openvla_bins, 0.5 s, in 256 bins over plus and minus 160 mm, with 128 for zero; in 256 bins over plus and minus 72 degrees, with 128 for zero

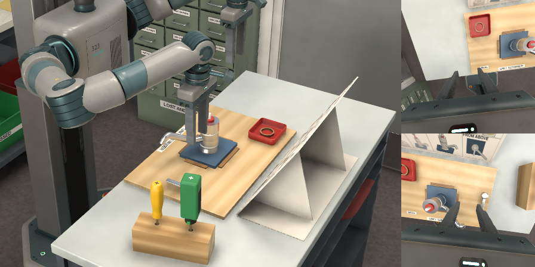R -10 2 1800, -1 83 56, -49 48 -73, 51. L 107 -245 2081, -1 84 55, -49 47 -73, 58. Camera 1150, 1 -83 -55

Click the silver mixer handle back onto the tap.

115 194 121 128 128 128 101 128 128 128 128 128 128 116
